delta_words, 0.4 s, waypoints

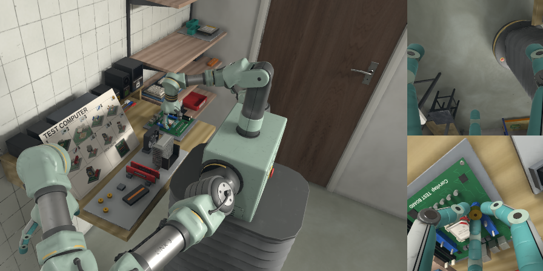R -56 962 1330, 0 100 0, -100 0 -5, 18, tips 0 -17 147, 15 9 148, -15 9 147. L -255 704 473, 0 100 0, 9 0 100, 142, tips 0 82 147, 71 -41 147, -71 -41 147. Base. Camera 1011, 7 60 79, 99 -12 0

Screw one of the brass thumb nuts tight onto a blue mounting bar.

R up 1 ccw 53 open 3t500498500i501500500m498500500 L right 0 B499500500
